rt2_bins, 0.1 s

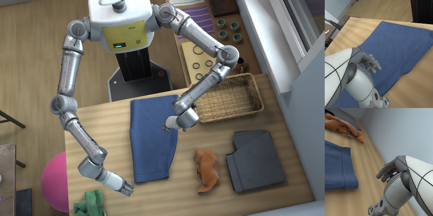R 855 -144 85, 12 16 -98, 64 75 20, 68, tips 12 9 134, 25 93 135, 6 93 136, -11 94 131. L 613 174 90, 11 19 -97, 43 87 22, 69, tips 12 -8 134, 25 -93 136, 7 -94 135, -11 -94 131. Base. Camera 1078 62 1534, -38 4 -92, 19 98 -4

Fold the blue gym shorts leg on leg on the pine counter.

0 127 130 129 127 128 126 86 128 128 128 128 128 128 128 128 128 128 128 128 134 125 129 126 128 137 85 128 128 128 128 128 128 128 128 128 128 128 128 128 128 128
